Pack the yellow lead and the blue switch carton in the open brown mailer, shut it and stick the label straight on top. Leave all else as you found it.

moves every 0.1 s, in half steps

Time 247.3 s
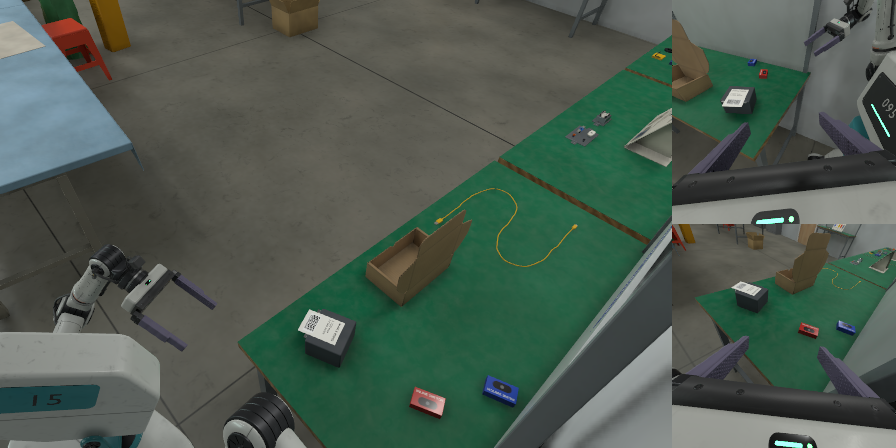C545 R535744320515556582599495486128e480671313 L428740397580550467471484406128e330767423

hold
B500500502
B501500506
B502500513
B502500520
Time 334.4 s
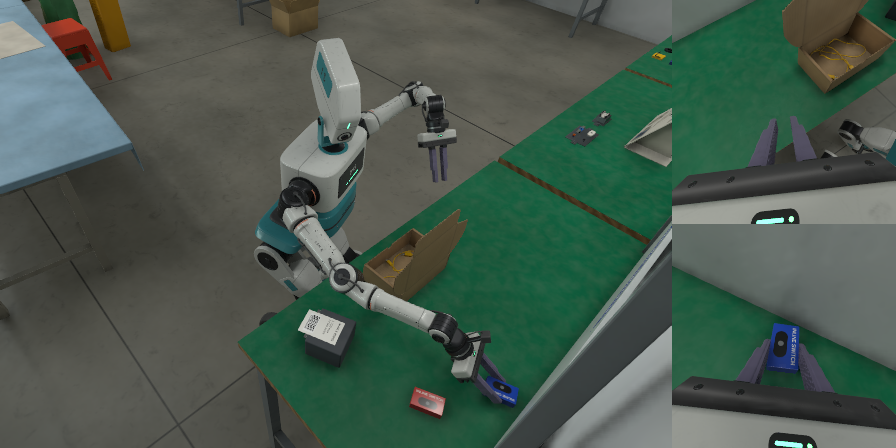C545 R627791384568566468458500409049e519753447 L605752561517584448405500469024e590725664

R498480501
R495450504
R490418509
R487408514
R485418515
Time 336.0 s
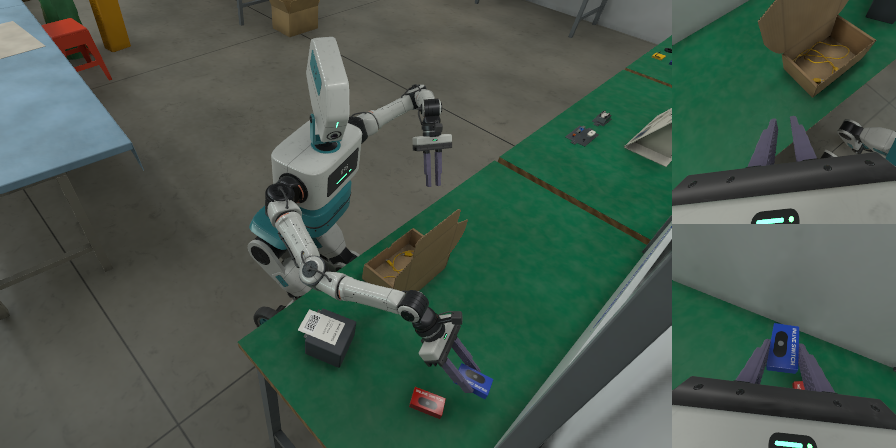C545 R594767378563567461448500415049e494745446 L596752552511584447402500480024e593725657

R498498499 L498500499 B465502434
B465502434
L500500500 B468502439
B473502448
B480501461
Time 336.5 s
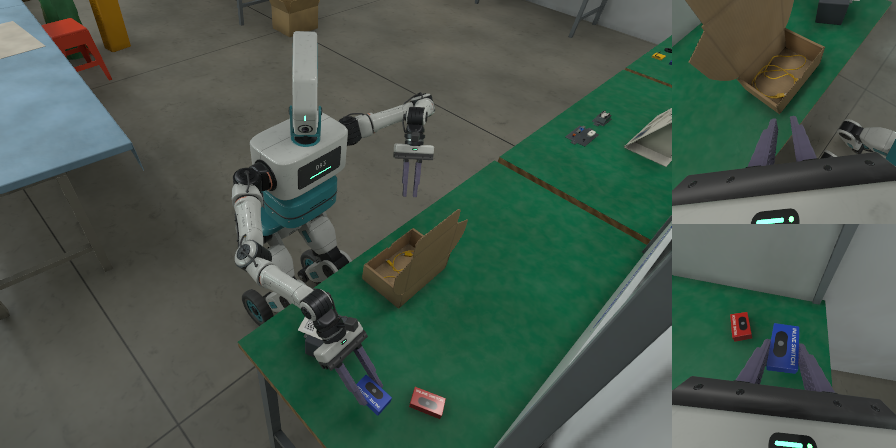C545 R535766369554567448430500428049e449745459 L575752538499584446400500502024e595724640

R502502501 B488500477
R504502501 L502500501 B496500492
R506502500
L502502501
hold
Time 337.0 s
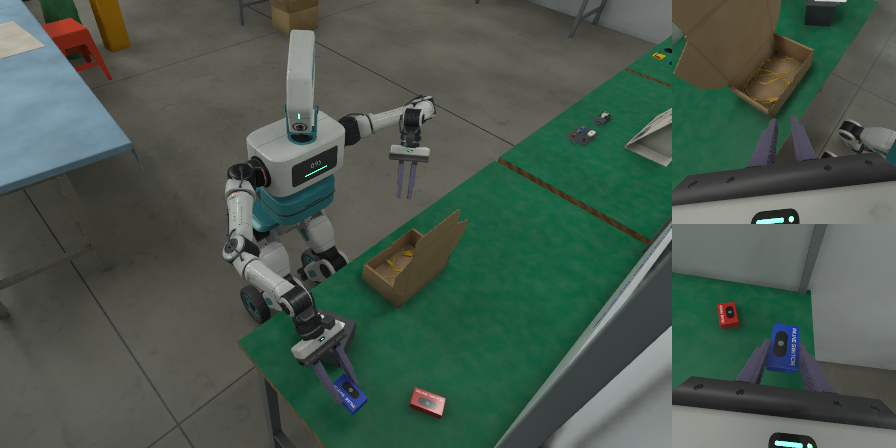C545 R520767369550567445426500432049e442745462 L570752536496584446400500508024e595725638

hold
hold
hold
R500492531500494500500
R502482566501488502500
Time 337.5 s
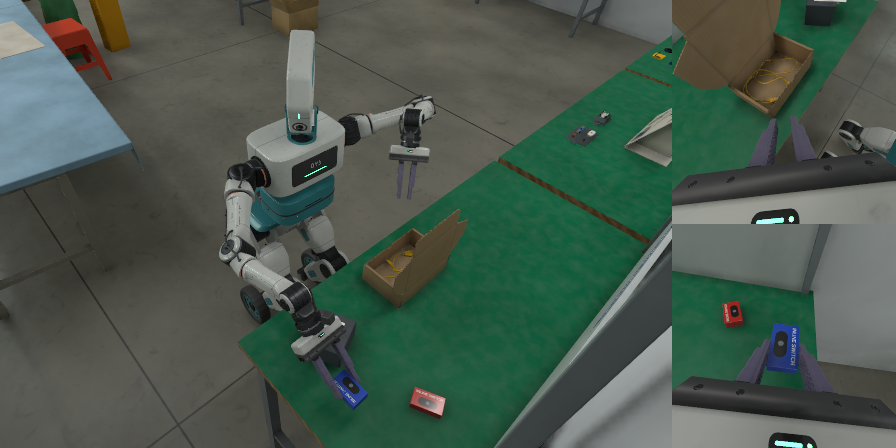C545 R520765373552567446428499430049e440746462 L569752536496584446400500508024e595725638

R501476593501482504500
R504474611503478503500
R507472621505476503500
R512472621505474505500
R515474620504474505500
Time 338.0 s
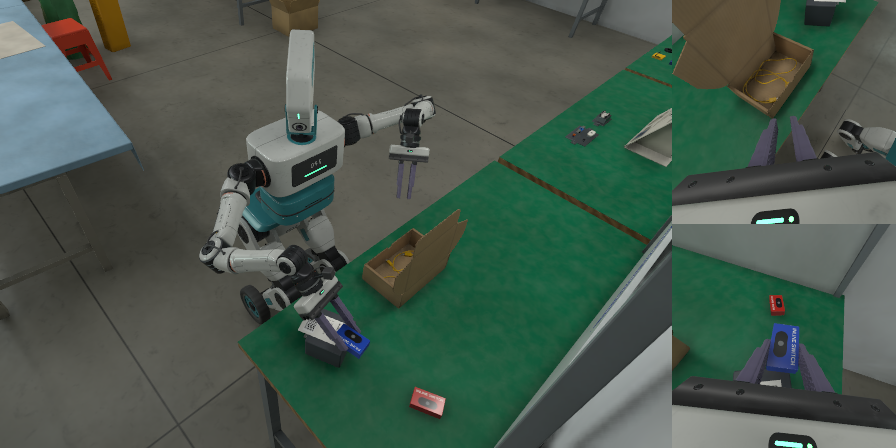C545 R523758404559569459444498417049e425748462 L569752536496584446400500508024e595725638

R517476620503476503500
R520476621503476503500
R524478620504476505500
R532478620504476505500
R536480619503476503500
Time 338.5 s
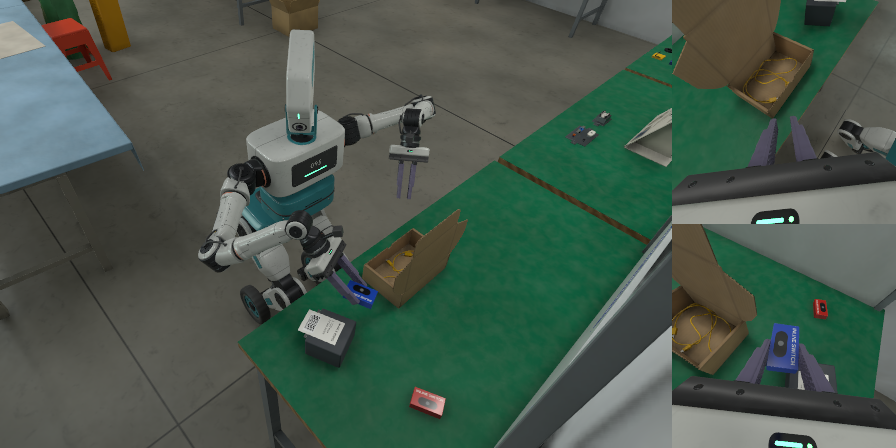C545 R529752434564572472461498408049e425747462 L569752536496584446400500508024e595725638

R541482617503476503500
R545486614503476503500
R552488612501476504500
R558490608501476504500
R563494605503476503500
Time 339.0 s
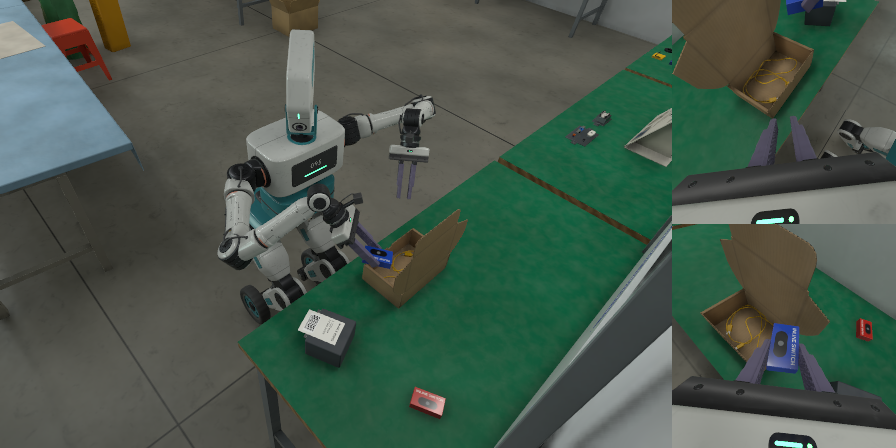C545 R542748465566574487483498401049e439744462 L569752536496584446400500508024e595725638

R568498599503476503500
R574500593503478503500
R576504586501478502500
R570504572500480500500
R555504555502486499500
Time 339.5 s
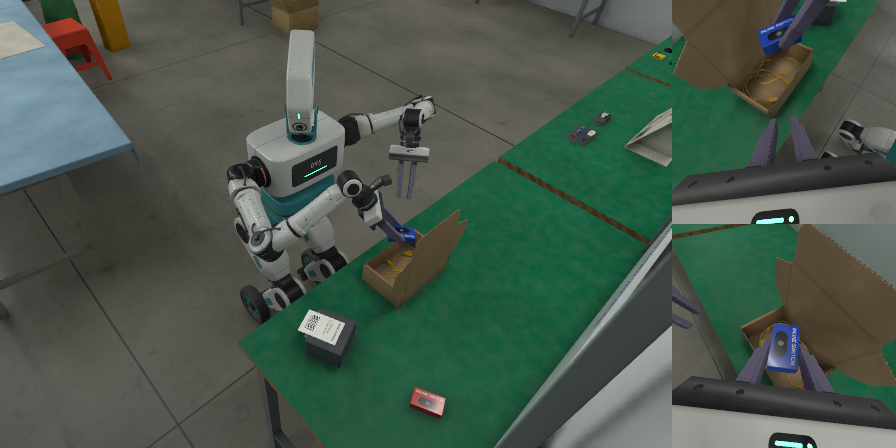C545 R563749491564577503505500400049e460740467 L569752536496584446400500508024e595725638

R532502531502492499500
hold
hold
R498500499500500500500
R502504499
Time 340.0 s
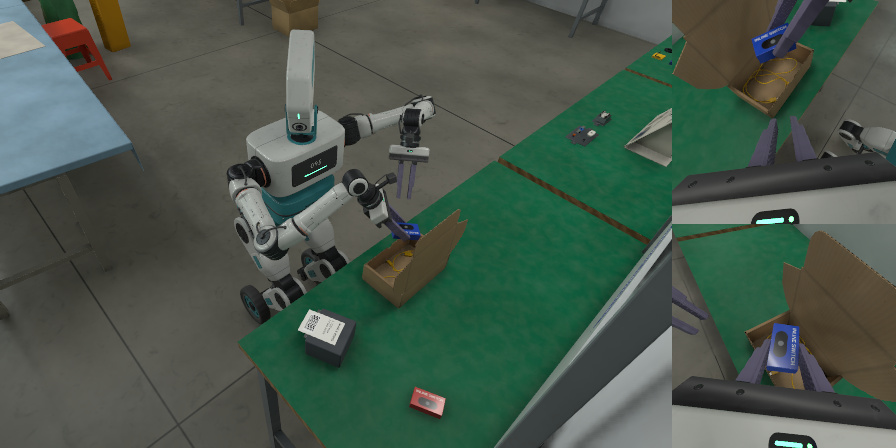C545 R566749493564576505508500400049e464740469 L569752536496584446400500508024e595725638

R508522498
R515544494
R522562490
R527572486
R530578487
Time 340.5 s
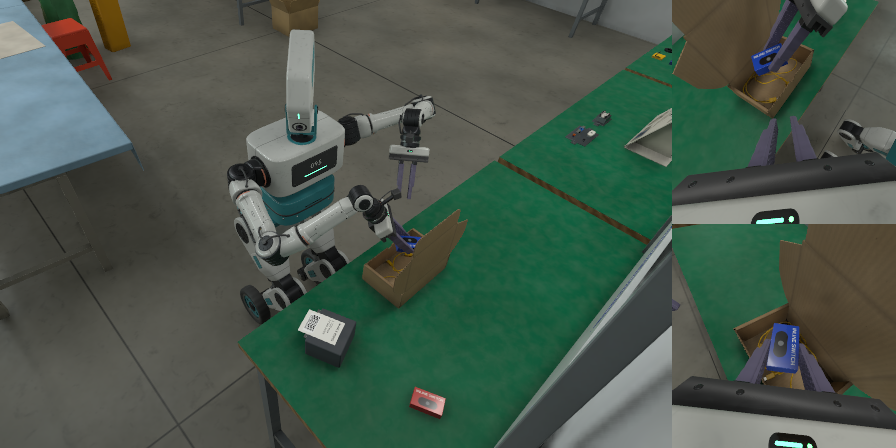C545 R571762491564577505508500400049e464747469 L569752536496584446400500508024e595725638

R530580487
R528576488
R523572492
R515564494
R510554497
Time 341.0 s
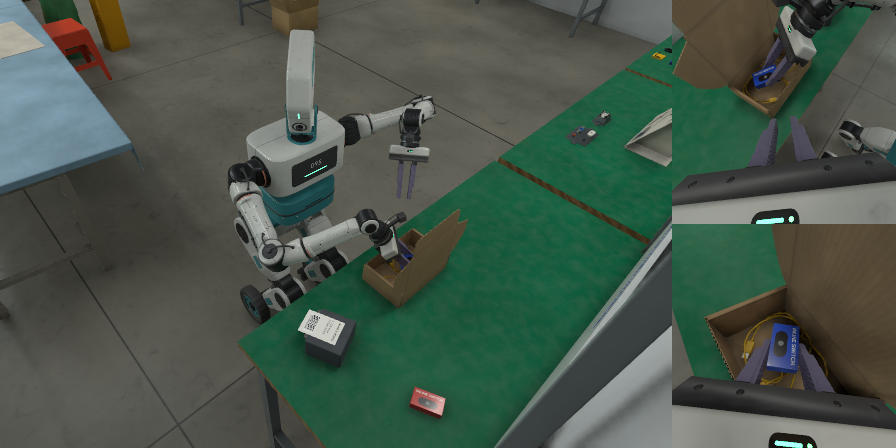C545 R577784488564577505508500400049e465757471 L569752536496584446400500508024e595725638

R504540499
R500528500
R500514500
hold
hold
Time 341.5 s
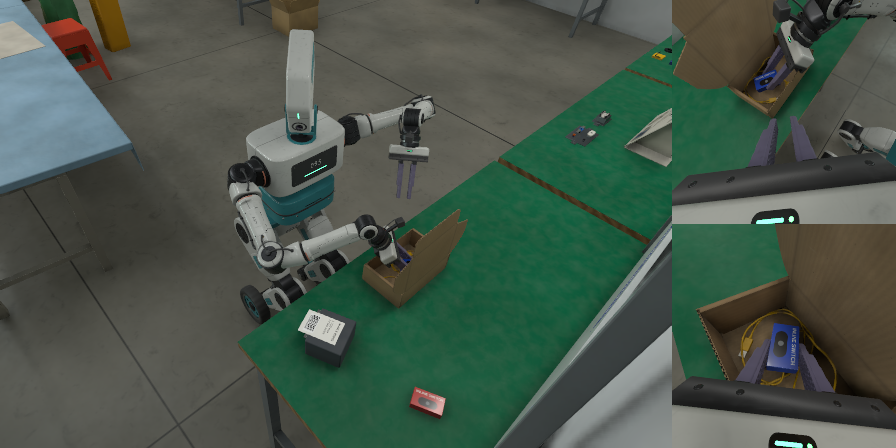C545 R578788488565576505508500400049e464761471 L569752536496584446400500508024e595725638

hold
R500500500500500500500
hold
hold
R501502498
R500500500500500500500
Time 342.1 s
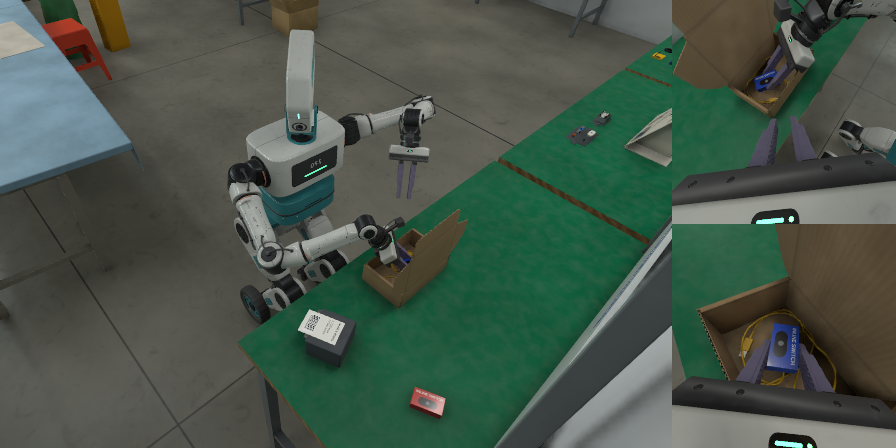C545 R578788488565575505508500400049e464761471 L569752536496584446400500508024e595725638

hold
hold
hold
R500500500500500500505
hold
R500502500500500500518
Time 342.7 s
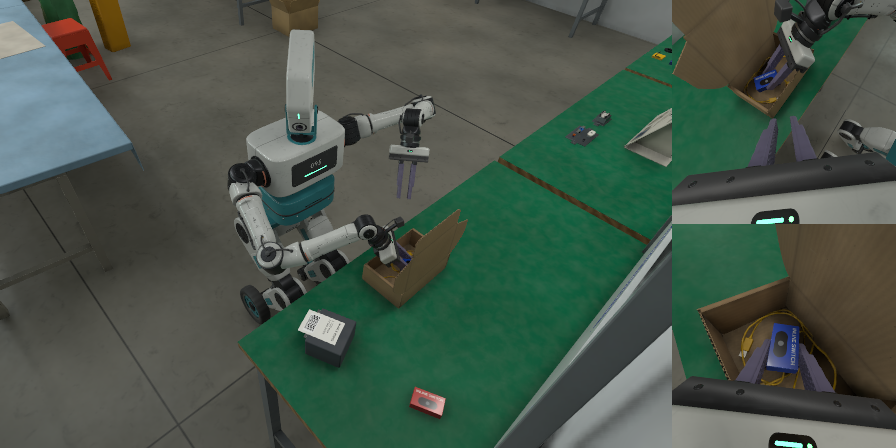C545 R578788489566575505508500400049e463761471 L569752536496584446400500508024e595725638

hold
hold
hold
R500498500
R497492497501502504500
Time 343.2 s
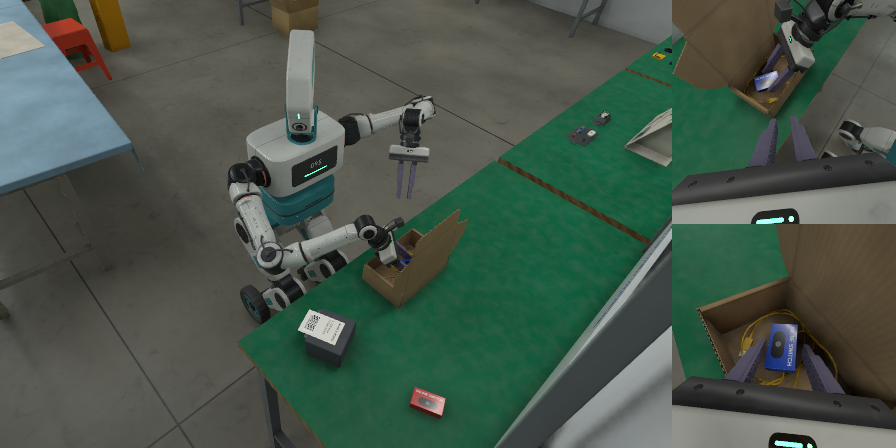C545 R578788489566575505508500400067e463761471 L569752536496584446400500508024e595725638

R492482494
R480458495499500502500
R470434496
R463414496
R460406499
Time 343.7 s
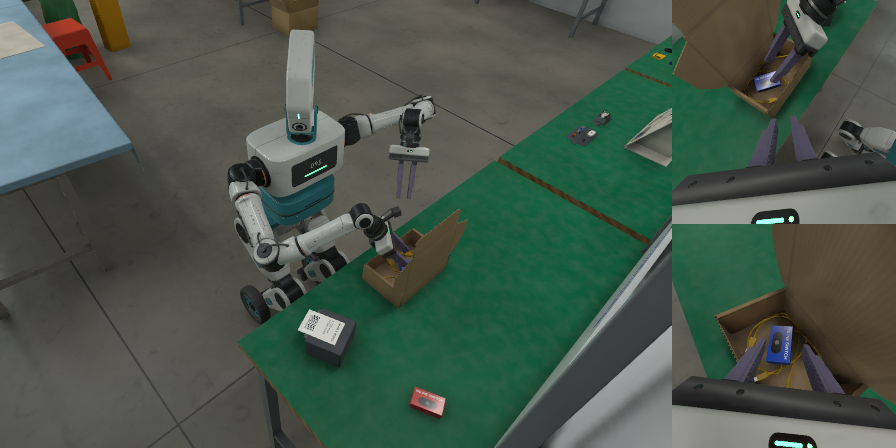C545 R573777487564577505508500400067e461753469 L569752536496584446400500508024e595725638

R464414498
R470432498
R483460499
R494486500
hold
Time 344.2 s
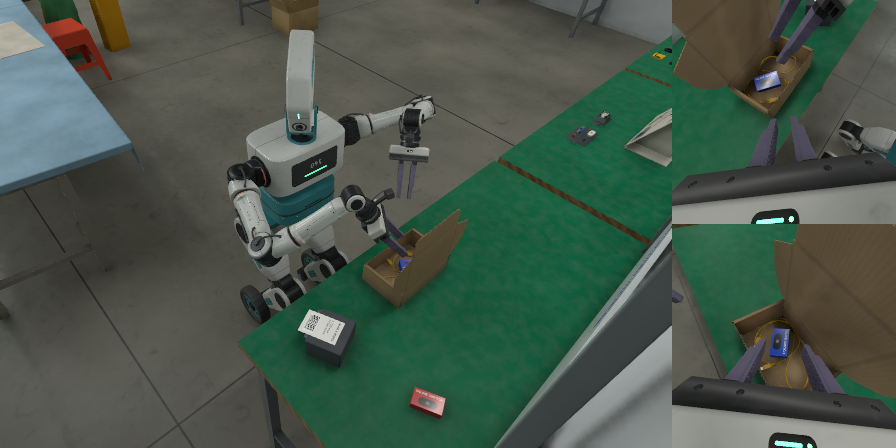C545 R565759487564577505508500400067e459746467 L569752536496584446400500508024e595725638

hold
R495482481493492504497 L521484492502508493503
R487464460486482508500 L545468483505518488508
R480450443480474512500 L562460476506526484500
R474446430475470513494 L574458469507530479506
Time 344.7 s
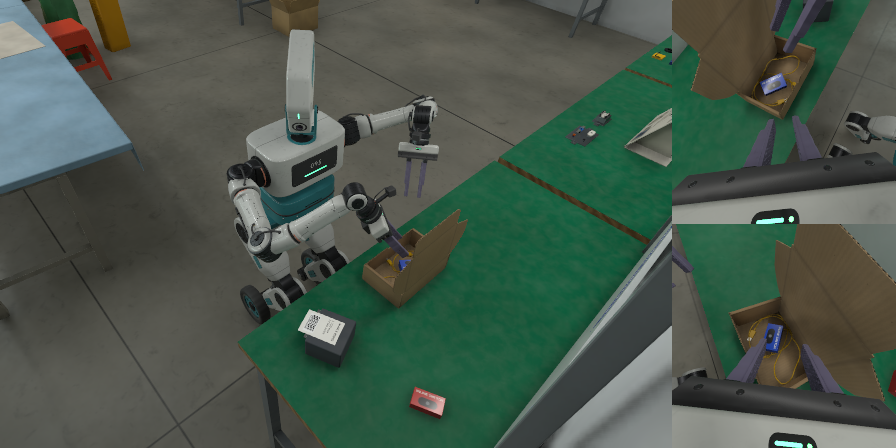C545 R563754481560580505517493402064e460739467 L576748534496586448402506517032e596722633

R471448419471468514500 L581460463508530477500
R469454413471466516496 L585466455507530475505
R468464407471466516500 L587476448507532475500
R467474405471468514497 L586486444507532475505e492476427
R471488411473470514500 L583496439506532476500e488478427
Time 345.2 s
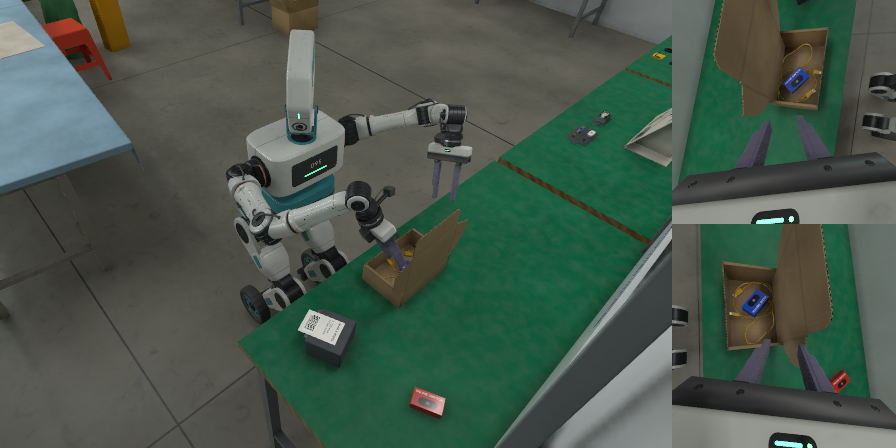C545 R553740455546589499552473419051e462724470 L601739520500590456417524550047e595716614

R474496422476474511500 L578504438506530476503
R482502443481482507500 L566510446504524478500
R488502464487488506500 L550510457503520482500
R496502485 L528506475
L512504490501502496500
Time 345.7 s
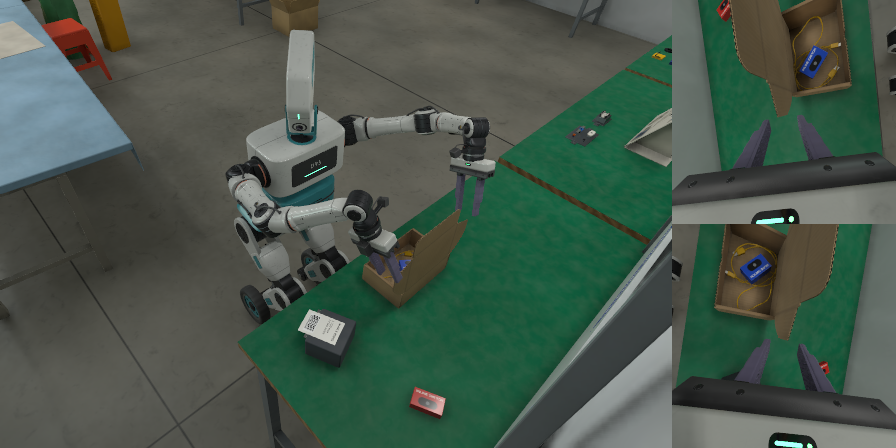C545 R549740442540591494566466433051e464719472 L616740507504591460434533567050e591714597

hold
L500500500
R502502499 L500502500
R508512498 L502512493
R513526496 L504526486
